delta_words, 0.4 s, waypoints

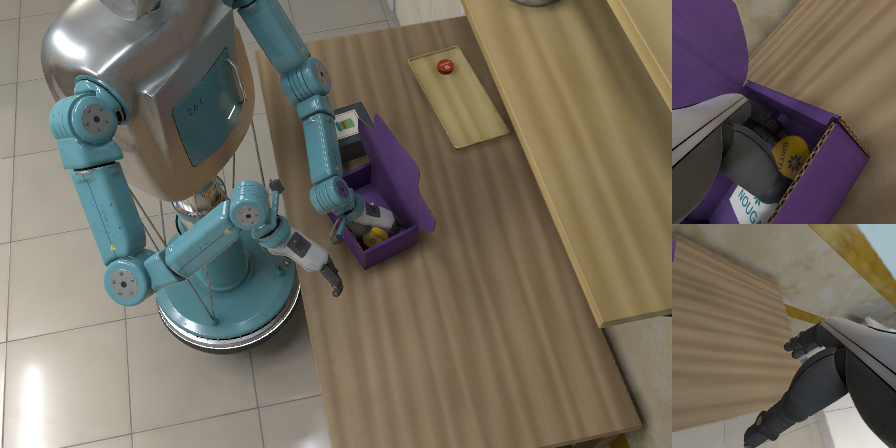R -91 1278 679, 0 100 0, 87 0 -48, 96, tips 15 -12 123, 21 106 124, 4 106 125. L 48 1524 903, 0 100 0, -99 0 -16, 57, tips 16 -6 124, 21 -78 125, 4 -78 125. Base. Camera 1543, -3 85 53, 100 3 0

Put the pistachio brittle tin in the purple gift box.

R right 0 L up 27 open 6t500503500i500496500m500496500 B500500500
